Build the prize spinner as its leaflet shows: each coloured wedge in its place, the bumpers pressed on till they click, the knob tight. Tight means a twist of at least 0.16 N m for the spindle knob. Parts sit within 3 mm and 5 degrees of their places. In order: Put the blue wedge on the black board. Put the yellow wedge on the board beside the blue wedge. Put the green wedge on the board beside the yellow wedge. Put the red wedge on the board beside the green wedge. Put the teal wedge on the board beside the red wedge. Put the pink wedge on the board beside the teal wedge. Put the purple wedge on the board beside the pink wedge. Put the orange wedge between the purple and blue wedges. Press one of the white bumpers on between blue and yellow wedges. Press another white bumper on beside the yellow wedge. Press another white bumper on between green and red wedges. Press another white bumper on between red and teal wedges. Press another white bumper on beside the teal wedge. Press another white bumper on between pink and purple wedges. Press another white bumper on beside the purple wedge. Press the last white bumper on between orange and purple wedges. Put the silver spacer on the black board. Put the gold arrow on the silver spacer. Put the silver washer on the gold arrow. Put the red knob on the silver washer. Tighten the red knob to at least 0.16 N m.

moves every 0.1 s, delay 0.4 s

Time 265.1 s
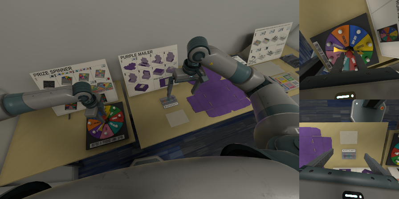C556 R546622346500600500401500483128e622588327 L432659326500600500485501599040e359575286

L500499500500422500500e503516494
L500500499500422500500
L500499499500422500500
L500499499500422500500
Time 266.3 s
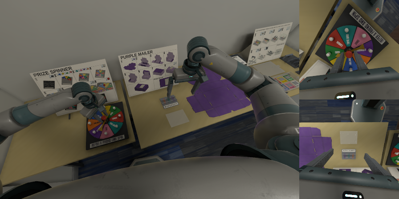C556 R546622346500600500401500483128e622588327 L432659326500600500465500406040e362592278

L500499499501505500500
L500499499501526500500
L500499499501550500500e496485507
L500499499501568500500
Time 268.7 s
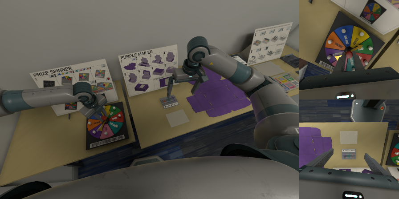C556 R546622346500600500401500483128e622588327 L432659327500600500564500577028e359570289

L501499498500573500500
L500499498500552500500
hold
hold
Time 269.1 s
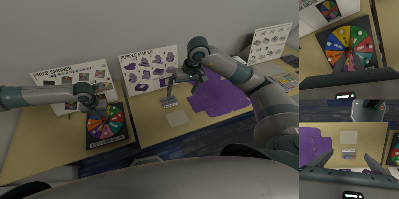C556 R546622346500600500401500483128e622588327 L432659327500600500600500499028e360564292

hold
hold
L500499498500500500515
L500499498500500500512
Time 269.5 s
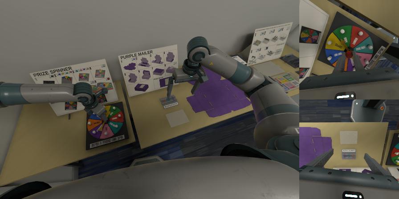C556 R546622346500600500401500483128e622588327 L432659326500600500578500438028e360560293

hold
hold
hold
L500499500500484500500
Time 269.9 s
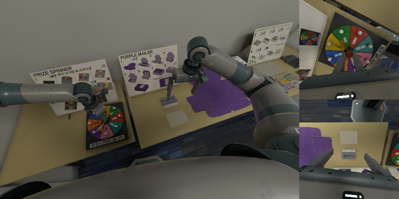C556 R546622346500600500401500483128e622588327 L432659326500600501577500437028e360560293

L500499500500461500500
L500499499500439500500
L500500499500427500500e500515495
L500500499500423500500
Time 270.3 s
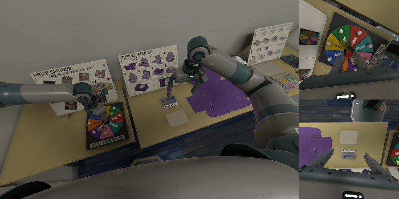C556 R546622346500600500401500483128e622588327 L432659326500600500578500437040e360561294

L500500499500422500500
L501499499500422500500
L500499499500422500500
L500499499500422500500e500514494
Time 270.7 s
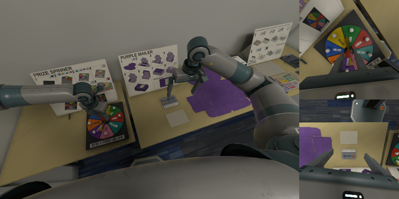C556 R546622346500600500401500483128e622588327 L432659326500600500600500497040e359565291

L500499499500422500500
L500499499500422500500
L500500499500422500500
L500500499500422500500
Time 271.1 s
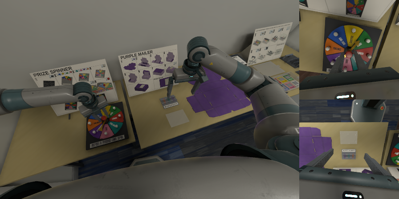C556 R546622346500600500401500483128e622588327 L432659326500600500574500567040e359569289

L500500499500422500500
L500499499500422500500e502515494
L500499499500422500500
L501499499500422500500
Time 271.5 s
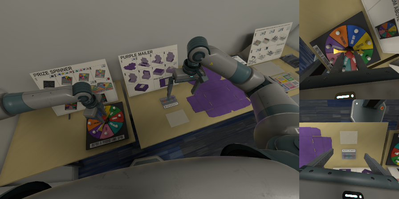C556 R546622346500600500401500483128e622588327 L432659326501600500495500600040e359574286

L500500499500423500500
L501500499500423500500
L500499499500422500500e504516494
L500499499500422500500
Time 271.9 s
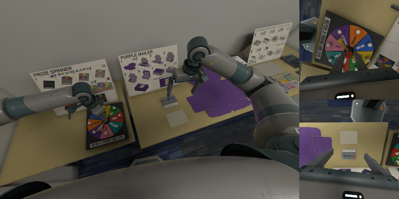C556 R546622346500600500401500483128e622588327 L432659327501600500420500560040e359579284

L500499499500422500500
L500500499500422500500
L500499499500422500500e506519493
L500499499500437500500
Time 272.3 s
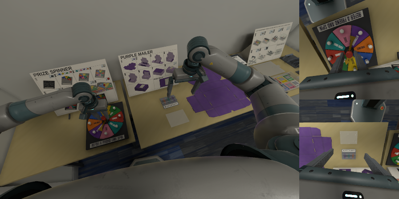C556 R546622346500600500401500483128e622588327 L432659326500600500403500477040e360586281

L500499499500461500460
hold
hold
hold
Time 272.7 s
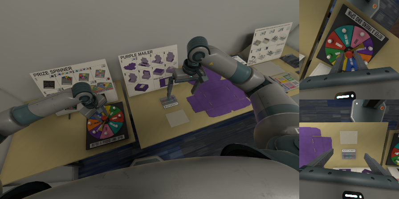C556 R546622346500600500401500483128e622588327 L432659326500600500456500410040e362592279

hold
L500499499501515500500
L500500499501539500500
L500500499501561500500
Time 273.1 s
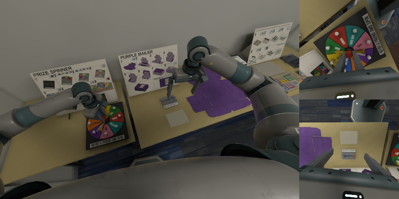C556 R546622346500600500401500483128e622588327 L432659326500600500489500401028e362594278

L500500499500573500500e495480509
L500500499500577500500
L500500499500578500500
L500500499500578500500
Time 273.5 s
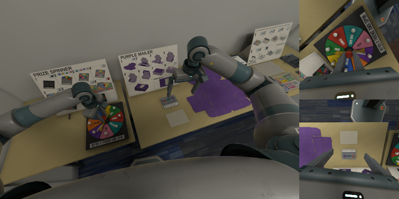C556 R546622346500600500401500483128e622588327 L432659326500600500475500403028e362593278

L501500499500578499500
L501500499500577499500e497482509
L501500499500578499500
L501500499500578499500
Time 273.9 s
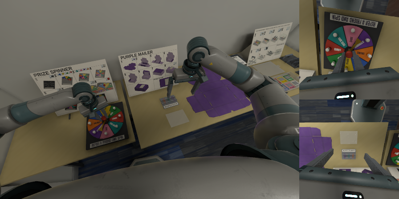C556 R546623346500600500401500483128e622588327 L432660327500600500411500454028e360587281

L501500499500578499500
L501500499500578499500e501483510
L501500499500578500500
L501500499499578500500
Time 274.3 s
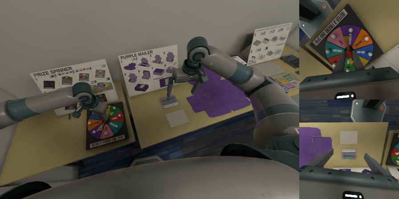C556 R546623346500600500401500483128e622588327 L432660327500600500408500539028e359581284

L501500499499578500500
L501500499499578500500
L501500499499578500500e502483511
L501500499499578500500
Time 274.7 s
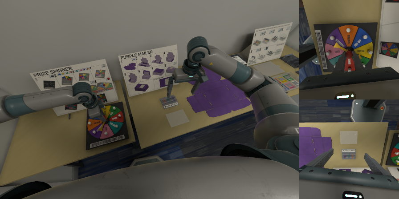C556 R546622346500600500401500483128e622588327 L432660327500600500471500596028e359576286

L501500499499578500500
L501500499500578500500
L501500499500578500500
L501500499500578500500e504482511
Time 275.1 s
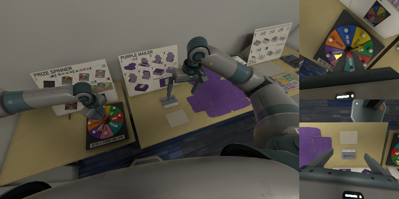C556 R546623346500600500401500483128e622588327 L432660327500600500564500577028e359569290

L501500499500578500500
L501500499500563500500
L500500499500539500500
hold
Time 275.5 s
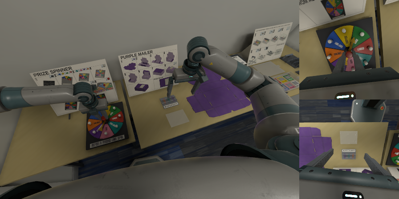C556 R546622346500600500401500483128e622588327 L432660327500600500599500510028e360565291

hold
hold
hold
L500500499500500500514
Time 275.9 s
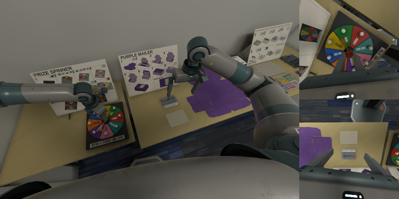C556 R546622346500600500401500483128e622588327 L432660327500600500579500439028e360560294

L500500499500500500512
hold
hold
L500499499500494500500
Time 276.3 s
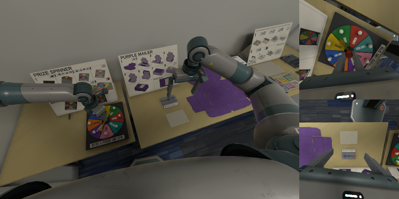C556 R546622346500600500401500483128e622588327 L432660326500600500578500437028e360560294

L500499499500475501500
L500499499500453501500
L500499499500437500500
L500499499501430500500
